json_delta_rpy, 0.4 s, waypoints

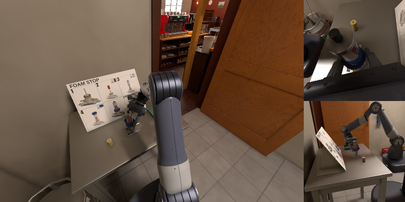R 465 52 66, -35 66 -67, 88 47 0, 57. Camera 19 117 580, 70 -33 -63, -43 -91 0

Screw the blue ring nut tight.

{"arm": {"position": {"x": 1.3, "y": 0.7, "z": 0.7}, "rotation": {"roll": 0.1, "pitch": 0.1, "yaw": -36.9}, "grip": 0.41}}
